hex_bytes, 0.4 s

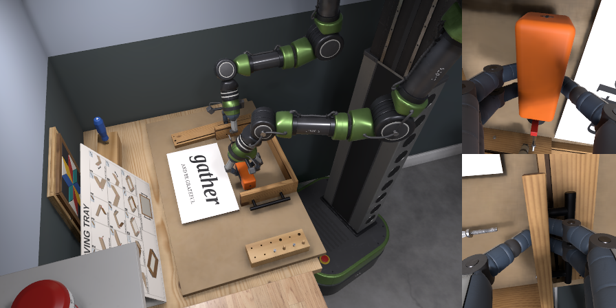R -27 1039 991, -3 100 8, -29 -9 95, 9, tips 0 -13 144, 12 13 145, -12 13 146. L 19 1018 777, 6 99 14, -96 10 -28, 35, tips 0 28 145, 12 -25 145, -12 -25 145. Base. Camera 1951, -2 77 64, 100 3 0

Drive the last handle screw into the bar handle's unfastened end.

800800800800800800FFF8008008008008008008008008007578188F57FD806803D68800800800800800800800800800800800800
